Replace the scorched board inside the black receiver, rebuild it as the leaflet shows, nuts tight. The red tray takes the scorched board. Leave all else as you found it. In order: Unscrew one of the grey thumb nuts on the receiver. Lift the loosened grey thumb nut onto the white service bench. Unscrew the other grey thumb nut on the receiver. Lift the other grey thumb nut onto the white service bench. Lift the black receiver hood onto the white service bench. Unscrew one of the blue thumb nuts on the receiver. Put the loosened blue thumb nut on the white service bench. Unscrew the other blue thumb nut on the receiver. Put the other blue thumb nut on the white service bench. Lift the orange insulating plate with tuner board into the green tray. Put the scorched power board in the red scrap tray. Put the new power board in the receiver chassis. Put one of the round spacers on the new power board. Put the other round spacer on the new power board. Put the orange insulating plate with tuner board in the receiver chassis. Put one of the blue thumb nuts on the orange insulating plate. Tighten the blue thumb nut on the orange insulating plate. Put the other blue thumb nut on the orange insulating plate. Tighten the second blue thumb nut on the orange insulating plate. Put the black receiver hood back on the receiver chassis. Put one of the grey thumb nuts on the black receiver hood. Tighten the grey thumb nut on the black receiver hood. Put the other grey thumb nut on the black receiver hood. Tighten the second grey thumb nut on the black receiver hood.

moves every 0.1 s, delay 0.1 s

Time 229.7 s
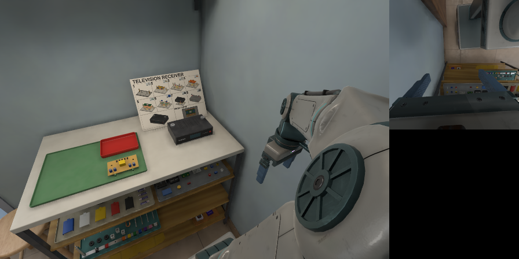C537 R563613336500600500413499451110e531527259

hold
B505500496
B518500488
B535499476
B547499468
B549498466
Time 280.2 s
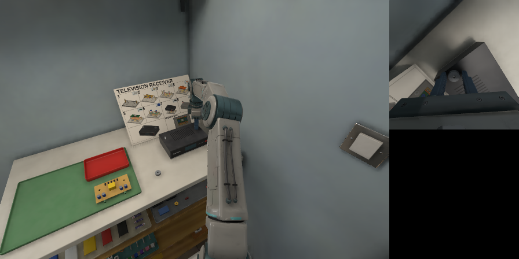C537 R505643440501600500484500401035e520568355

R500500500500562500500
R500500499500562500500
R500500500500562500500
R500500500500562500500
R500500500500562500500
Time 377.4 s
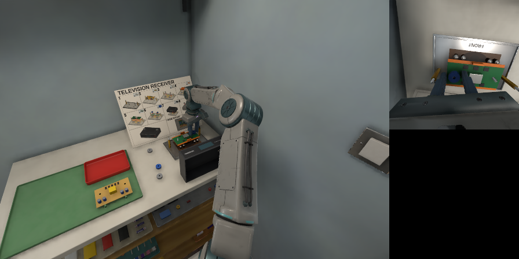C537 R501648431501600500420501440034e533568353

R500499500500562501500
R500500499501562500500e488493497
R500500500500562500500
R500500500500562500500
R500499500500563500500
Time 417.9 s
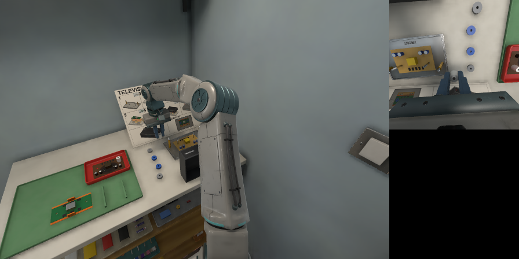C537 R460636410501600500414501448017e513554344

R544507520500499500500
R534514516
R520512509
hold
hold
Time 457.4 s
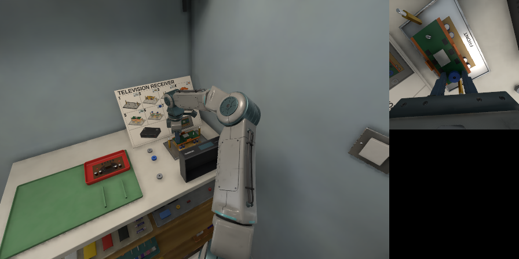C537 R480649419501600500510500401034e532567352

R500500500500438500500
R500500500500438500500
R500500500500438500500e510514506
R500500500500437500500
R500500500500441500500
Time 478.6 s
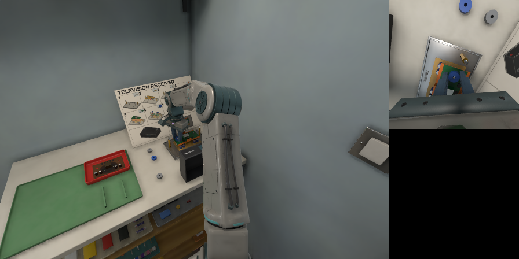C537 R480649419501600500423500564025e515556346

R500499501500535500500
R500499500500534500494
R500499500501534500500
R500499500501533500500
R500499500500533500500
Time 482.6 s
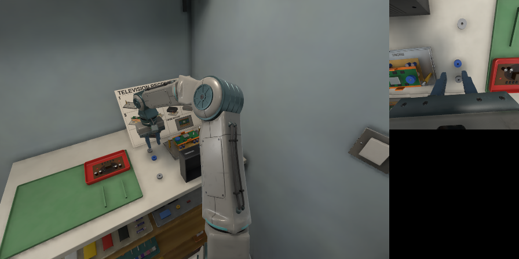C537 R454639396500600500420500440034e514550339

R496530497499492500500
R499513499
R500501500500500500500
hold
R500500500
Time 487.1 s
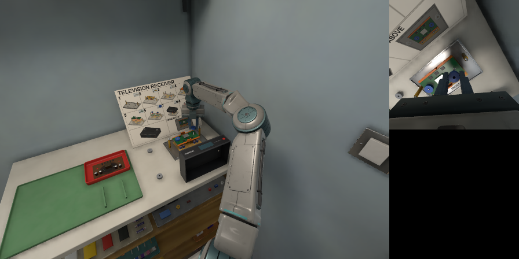C537 R500640431501600500600499496023e544578356

R501516499500487500500
R500511499500494500500
R500507500
R500506500
hold
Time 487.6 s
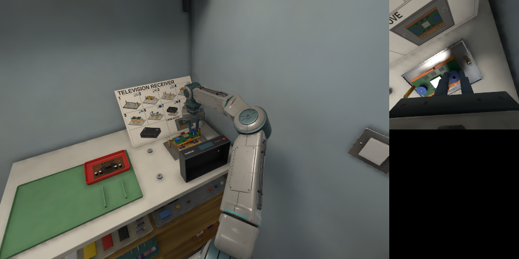C537 R501646431501600500599499512023e545580357

R500505500
hold
hold
R500504501
R499503501
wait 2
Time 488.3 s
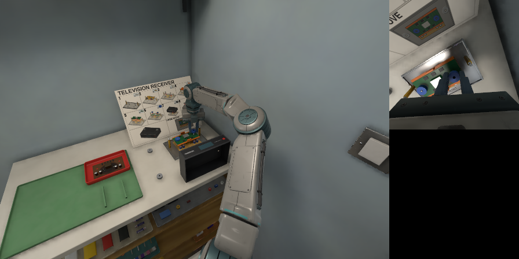C537 R501646431501600500599499512023e545581357

R499501499
R500499498
hold
R501500498
hold
R502500498
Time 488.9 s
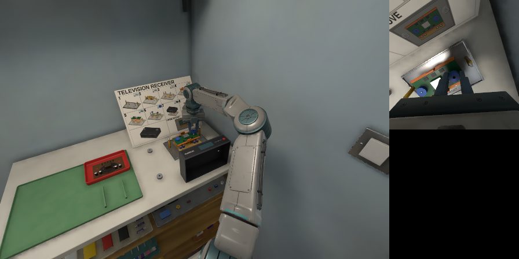C537 R500647431501600500599499512023e545581356

R502500499
hold
R502500500
hold
R501500501
hold
R500499500
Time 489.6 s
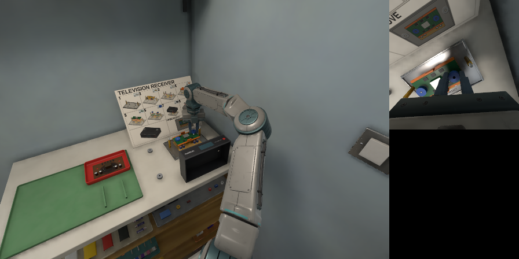C537 R501647431501600500599499512023e545581357

R499499500
R500499499
R500500499
R501501499
R500502499
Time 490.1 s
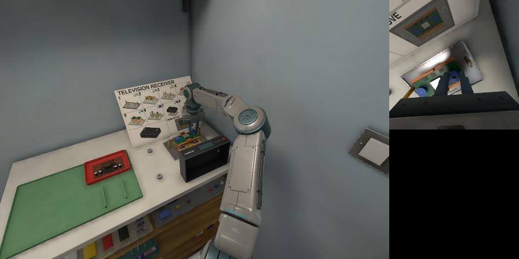C537 R501646431501600500599499512023e545581357

hold
hold
hold
R501502499
R501504499
R501506499
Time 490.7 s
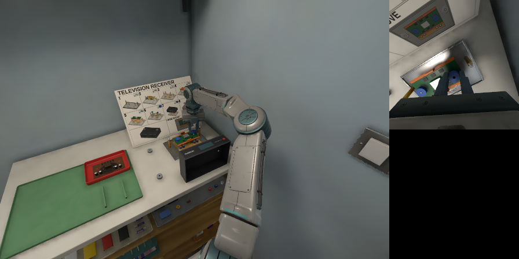C537 R501647431501600500599499512023e545581357

R501506499499504500500
R501503499499524500500e499501500
R501503499500546500500
R500503499500560500500
R500503499500563500500
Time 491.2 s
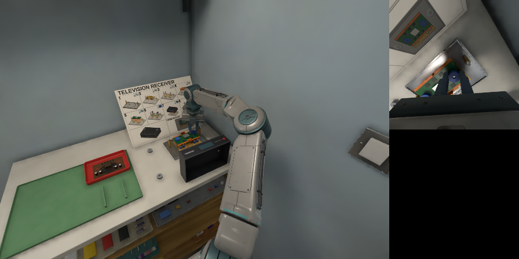C537 R501648431501600500598499482023e545580357

R500503499500563500500e493491498
R500503499500563500500
R500503499500563501500
R500503499500563500500
R500503500500563500500e490491497
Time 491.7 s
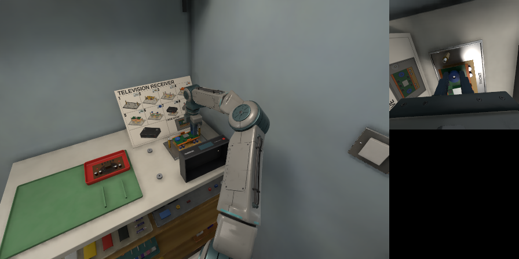C537 R501648431501600500531500405023e540575355

R500503500500563500500
R500503500500563501500
R500503500500563501500
R500503500500563500500e489492497
R500503500500564500500
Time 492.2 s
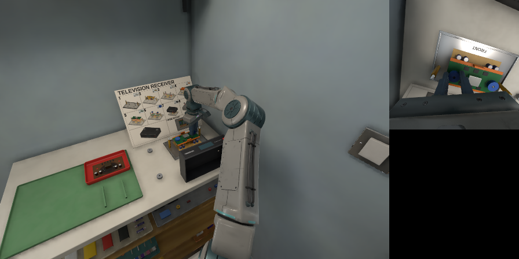C537 R501648431500600500432500427023e535569353

R500502500500564500500
R501502500500563500500
R501502500500563500500e488494497
R501502500500563500500
R501502500501563500500
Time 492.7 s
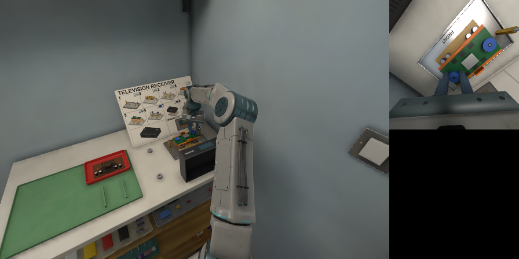C537 R501648431501600500403501525023e528565352

R501502500501563500500
R501502500500564500500e487495498
R501502500500564500500
R501502500500563500500
R501502500500563500500
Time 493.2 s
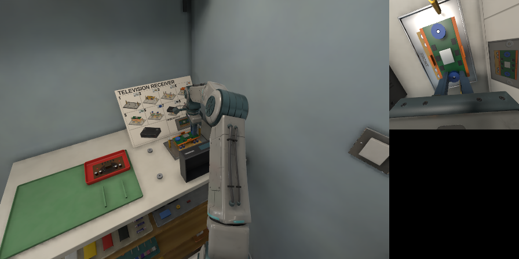C537 R501648431500600500477500597023e521562350

R501502500500563500500e486497498
R501502500500560500500
R501502499500540500500
hold
hold
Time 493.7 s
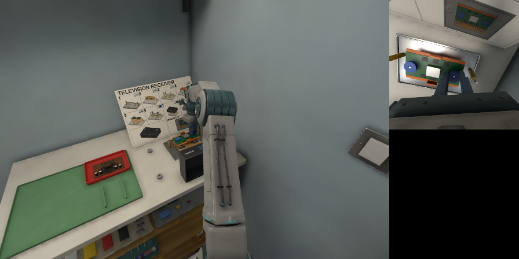C537 R501648431500600500567500575023e515561350

hold
R501502499500477500511
R501502499500453499500
R501500500500439500500e517504502
R500499500500438500500
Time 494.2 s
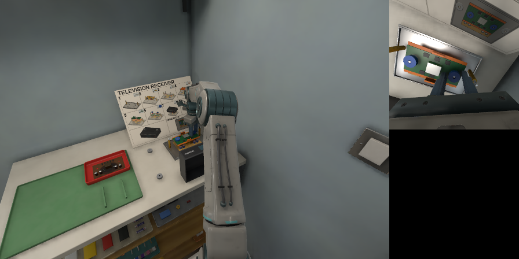C537 R501649431500600500553500585034e516561350

R501499501500438500500
R499500501500437500500
R499500500499437500500e516506504
R500500500499438500500
R501500500500438500500
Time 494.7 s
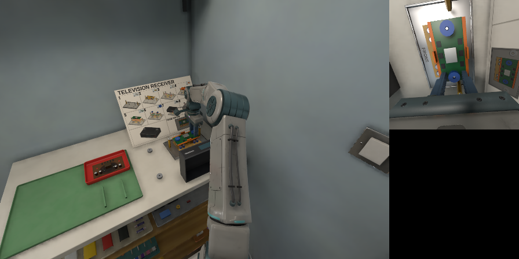C537 R501649431500600500442500581034e524563351

R500500500500438500500e515508503
R500500500500438500500
R500500500500438500500
R500500500500437499500e514509503
R499500499500437499500
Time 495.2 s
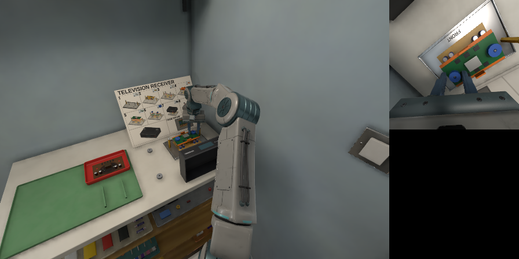C537 R501648431500600500401500488034e531566352

R501500500499438500500
R500500500499438500500
R500500500500438500500e512510504
R500500500500438500500
R500500500500438500500
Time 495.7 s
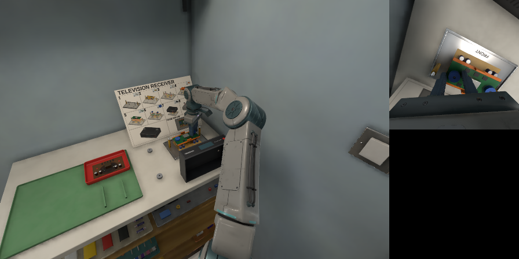C537 R501648431500600500463500407034e537571354

R499500500500438500500e510512504
R500500500500438499500
R501500500500437499500
R500500500500437500500e509511504
R499500499499438500500
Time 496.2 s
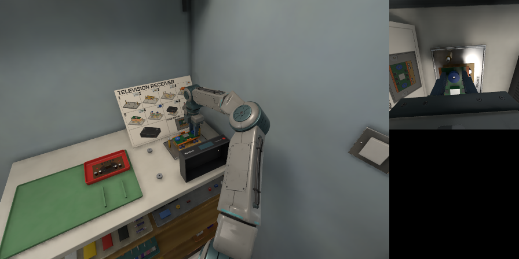C537 R501648431501600500564499423034e542576355

R500500500499438500500
R500500500500442500500e508512503
R501500500500461500500
R500501500500487500486
R499500500500521500500
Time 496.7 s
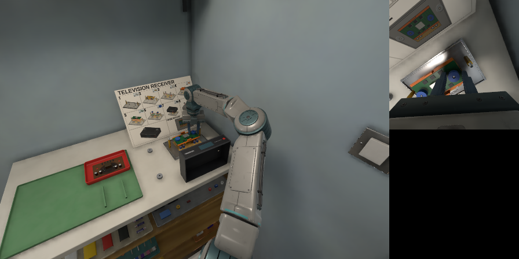C537 R501648431501600500600499505034e546582357

R499500500500547500500
R500500500500560500500e493490497
R500500500501562500500
R500500500501562500496
R500500500501563500500e492489497
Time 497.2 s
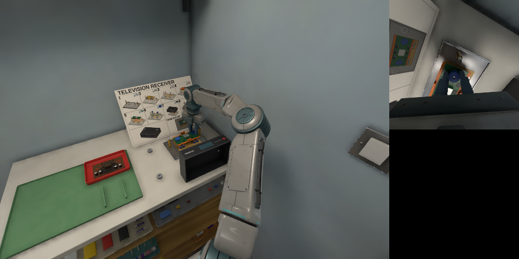C537 R501648431501600499582499443024e543578356

R500500500500563500500
R500499500500563500500
R500499500500562500500
R500499500501562500500e491489496
R500499500501562500500
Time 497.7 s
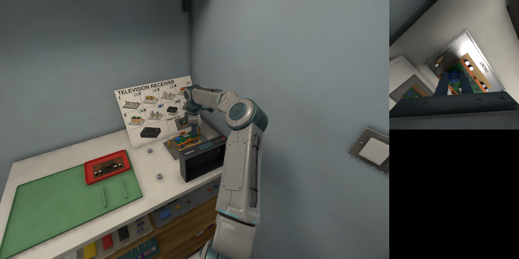C537 R501648431501600499488499401023e538572354

R500499500501563500500
R500499500501563500500
R500499500501562500500e489491497
R500499500500562500500
R500499500500562500500
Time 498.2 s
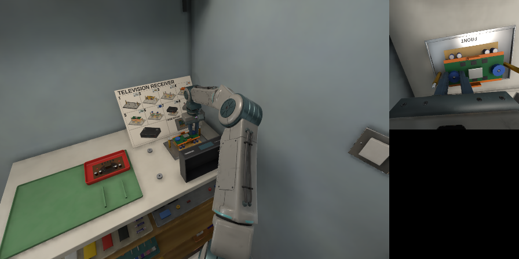C537 R501649431501600500407500463023e533568353

R500499500501563500500
R500499500501562500500e487492496
R500499500501562500500
R500499500500562500500
R501499500500563500500
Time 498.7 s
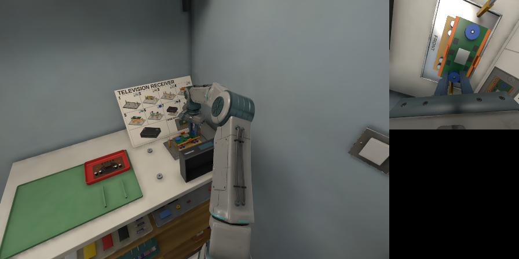C537 R501649431500600500423500564023e526564351

R501499500500563500500e487495497
R501499500500562500500
R500499500501562500500
R500499500501562500500e486496497
R500499500500559500500
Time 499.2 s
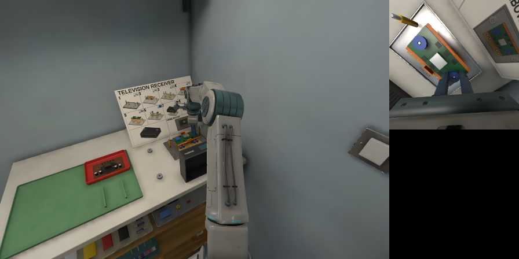C537 R501649431500600499520500598023e518562350

R500499500500539500500
hold
hold
hold
R501499500500476499511
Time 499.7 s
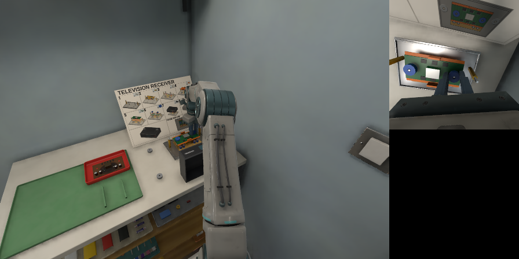C537 R501648431500600500569500573023e515561349

R501499500500453499500
R501499499500439500500e517502502
R500500499500438500500
R500500500500437500500
R499501500499437500500
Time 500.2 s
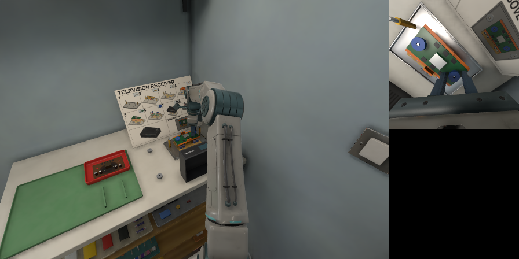C537 R501648431501600500503500600034e520562350

R500501500499438500500e517507504
R500501500499438500500
R501499500500438500500
R499500500500438500500
R500500500500438500500e515508503
